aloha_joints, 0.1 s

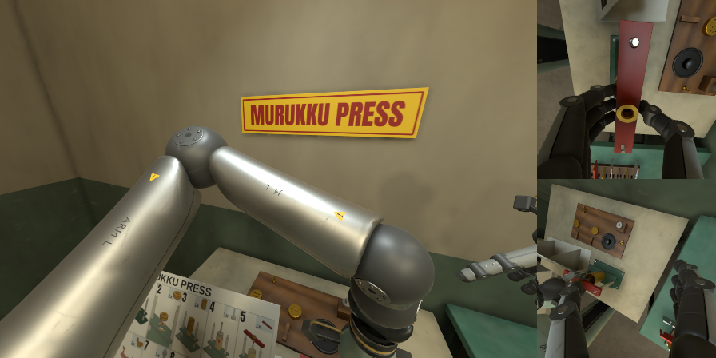R joints 151 53 -125 103 -71 45 -149, 515 -254 1145, 15 38 -91, 42 -86 -29, 126, tips 0 -75 145, 23 74 147, 0 74 147, -23 74 147. L joints 125 7 -99 119 -68 27 26, 356 -38 973, 0 0 -100, 100 1 0, 26, tips 0 24 144, 23 -20 146, 0 -20 146, -23 -20 146. Torso joints 647. Base. Head 22 19. Camera 141 33 1416, 88 36 -32, 38 -93 0
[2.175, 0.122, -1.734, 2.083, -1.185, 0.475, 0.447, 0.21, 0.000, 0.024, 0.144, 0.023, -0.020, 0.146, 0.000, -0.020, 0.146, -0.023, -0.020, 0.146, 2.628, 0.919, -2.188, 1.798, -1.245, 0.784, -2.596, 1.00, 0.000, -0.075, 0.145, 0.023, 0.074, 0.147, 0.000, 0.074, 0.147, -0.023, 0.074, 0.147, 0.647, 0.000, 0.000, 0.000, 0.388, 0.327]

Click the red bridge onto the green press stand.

[2.177, 0.122, -1.732, 2.089, -1.187, 0.475, 0.451, 0.55, 0.000, 0.053, 0.151, 0.023, -0.082, 0.143, 0.000, -0.053, 0.151, -0.023, -0.082, 0.143, 2.628, 0.921, -2.188, 1.800, -1.245, 0.783, -2.595, 1.00, 0.000, -0.075, 0.145, 0.023, 0.074, 0.147, 0.000, 0.074, 0.147, -0.023, 0.074, 0.147, 0.647, 0.000, 0.000, 0.000, 0.388, 0.327]
